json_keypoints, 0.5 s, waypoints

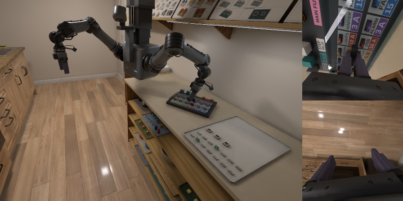R 566 -113 232, 0 0 -100, 0 100 0, 94. L -82 508 74, 6 -24 -97, 97 26 0, 13. Base. Camera 813 1037 572, -60 -64 -47, -75 66 5
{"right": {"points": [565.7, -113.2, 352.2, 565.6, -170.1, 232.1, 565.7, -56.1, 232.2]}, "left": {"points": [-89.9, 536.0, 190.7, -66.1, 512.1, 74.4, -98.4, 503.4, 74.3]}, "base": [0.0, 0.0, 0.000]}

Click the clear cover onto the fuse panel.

{"right": {"points": [565.6, -113.1, 352.8, 565.6, -170.1, 232.8, 565.6, -56.1, 232.8]}, "left": {"points": [-90.1, 535.9, 192.6, -57.5, 514.3, 76.3, -107.2, 501.0, 76.2]}, "base": [0.2, -0.1, 0.000]}
